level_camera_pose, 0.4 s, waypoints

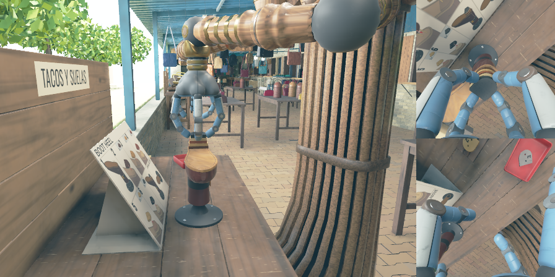R -56 165 1171, -7 100 -4, 99 7 9, 59, tips 0 -39 171, 145 0 158, 0 40 170, -145 0 158. L -30 171 861, 0 100 0, -5 0 100, 48, tips 0 33 178, 31 0 177, -1 -35 178, -31 0 178. Camera 433, 0 22 98, 100 0 0
R486541543493600496599507509059t500500500i500500500m500500500r500500500 L492543465500600500495500600048t500500500i500500500m500500500r500500500

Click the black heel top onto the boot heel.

Rt500500499i501500499 L493540465500600500495500600062t500507501i508500500m500494500r491500501
